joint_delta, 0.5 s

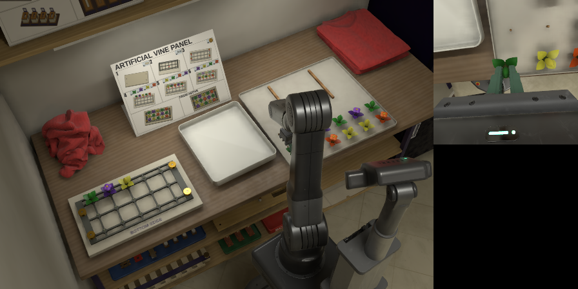R joints 24 21 108 0 51 -17, 360 -206 81, 0 0 -100, -11 -99 0, 12. Torso joints 411. Base. Camera -438 562 1520, 53 -30 -79, -55 -84 -5

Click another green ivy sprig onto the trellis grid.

R315488492501522684488 B500500500
